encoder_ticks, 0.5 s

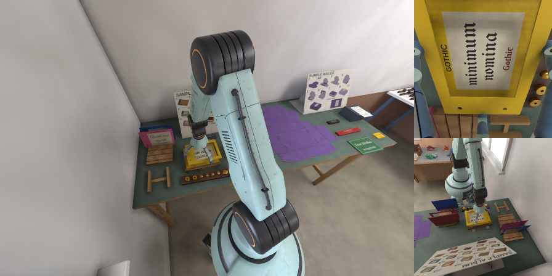R joints 17 29 121 3 24 -141, 387 -127 65, 0 -1 -100, -52 86 -1, 142, tips 0 -89 143, 77 44 142, -76 42 143. Torso joints 302. Base. Head -43 50. Camera 27 157 731, 47 -45 -76, -69 -73 0
2246,2380,3424,2086,2323,439,142,0,-89,143,77,44,142,-76,42,143,302,0,0,2048,1554,2612

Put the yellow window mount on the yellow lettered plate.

2223,2385,3419,2083,2318,466,142,0,-84,145,73,38,145,-74,40,145,302,0,0,2048,1556,2612
